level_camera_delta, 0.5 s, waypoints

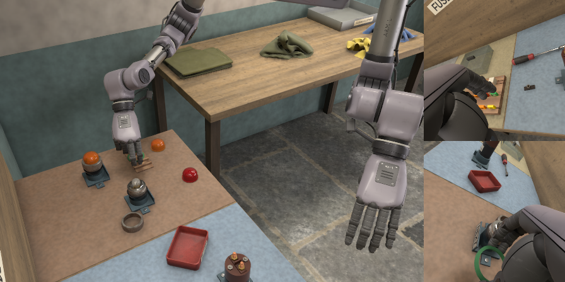R -232 720 883, 0 100 0, 24 0 -97, 45, tips 14 16 124, 23 76 125, 5 77 125, -12 41 57, -27 38 53. L 289 570 496, 0 100 0, 43 0 90, 96, tips 15 12 123, 26 -105 124, 5 -106 125, -16 -106 122, -40 -102 103. Base. Camera 819, 0 60 80, 100 0 0

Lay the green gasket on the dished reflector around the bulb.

R513492406500493500485t501511499i500495499m500495499r500501499l500501498 L500500500 B500500500
